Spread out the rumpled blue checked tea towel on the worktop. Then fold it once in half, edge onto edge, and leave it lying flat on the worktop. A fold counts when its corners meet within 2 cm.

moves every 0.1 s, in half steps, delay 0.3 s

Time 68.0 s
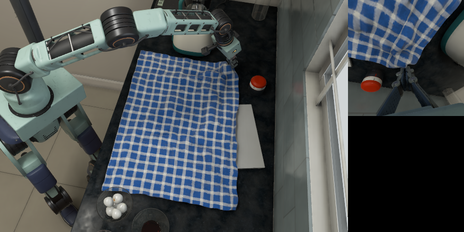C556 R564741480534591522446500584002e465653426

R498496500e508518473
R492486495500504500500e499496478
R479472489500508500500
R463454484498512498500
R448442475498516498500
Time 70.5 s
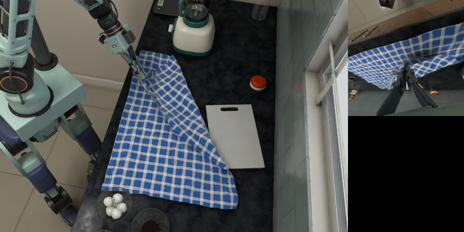C556 R470732453546581465529523593002e413605430

R451540487496510500500
R455540487496510498500
R461532491498508498500
R472524494498506500500
R484512497
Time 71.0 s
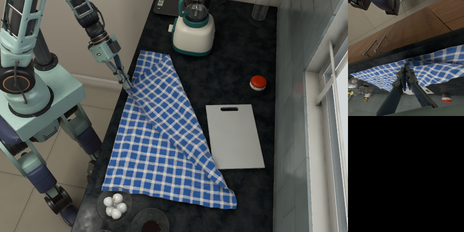C556 R456743449544579458539525589002e420610438

R496504498
hold
hold
hold
hold
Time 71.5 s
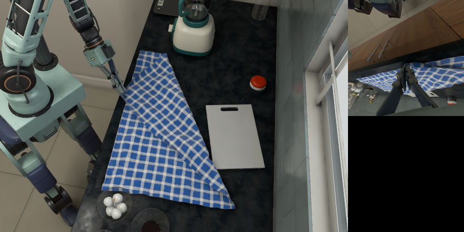C556 R453746448543579456541526587002e422612441

R498506500500502500500
R496512500500502498540
R496510500500500498540
R498504500500500500540
R500500500500500500535
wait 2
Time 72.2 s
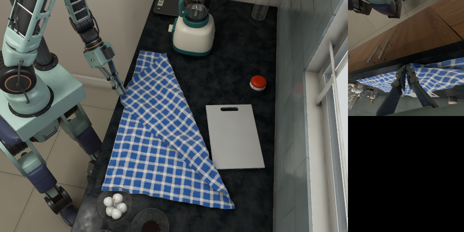C556 R452748449543579456542526587016e424613442

hold
Re512504493
Re523508486
Re525510484
R502492500500500502500
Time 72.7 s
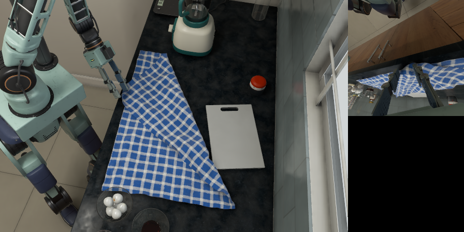C556 R452748449543579456542526587045e425613442

R502476502502500504500
R506456502504502506500
R516436495505502510500
R535436480509504513500
R557450460515508511500
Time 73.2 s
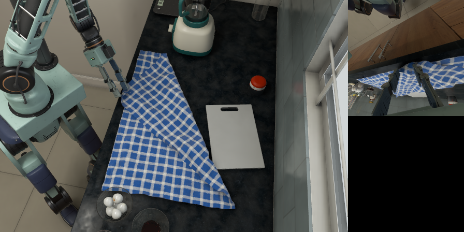C556 R452744449541580457542526587045e422610435

R572466445519510509500
R580474437519512509500
R578482435519512509500
R578486435519510509500
R575488429515510507500e525508456
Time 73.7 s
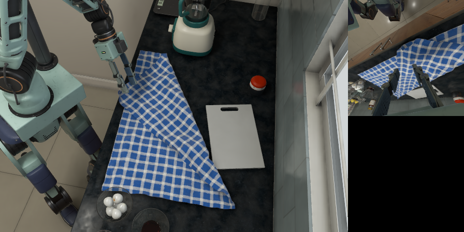C556 R466730439530589465546519587045e405602421

R573492425512510505500
R571496423510510503500
R567498421506508500500
R563500418504508500500
R561504416504508500500
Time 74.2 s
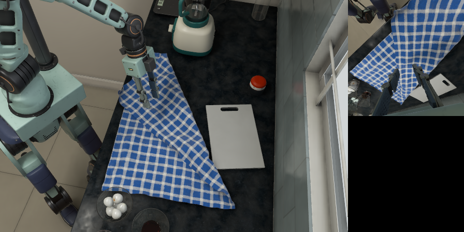C556 R487727419519595477554509584045e412604409

R559504416502508500500
R560504414502508498500
R560504414504510498500e535534448
R559504416504510500500
R561504416504508500500
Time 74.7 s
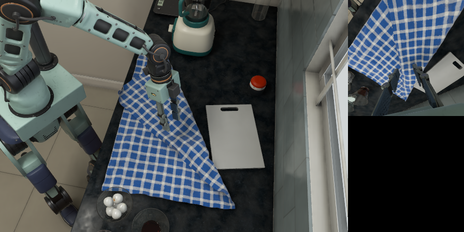C556 R504727396517597480560506579045e422611397

R561504416504508500500
R558504414504510500500
R560506414502510500500
R562510416502508500500
R563518418504508500500
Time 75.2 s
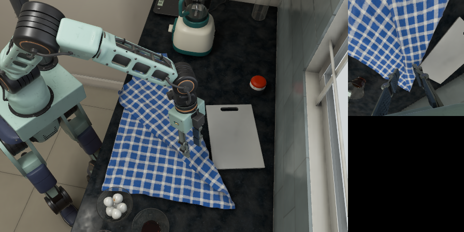C556 R520729372514598484567503574045e433623383

R559526424504508500500e548580465
R554532434502508498500
R545532449500508498500
R534526464500506498500
R521516481
